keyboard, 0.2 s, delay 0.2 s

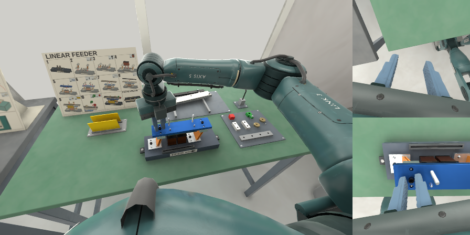R -59 357 313, 0 100 -1, 91 0 41, 15. L -463 260 133, -1 100 1, 97 1 -25, 45. Base. Head -11 45. Camera 493, 0 71 71, 100 0 0

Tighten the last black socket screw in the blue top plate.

R> w1 q23
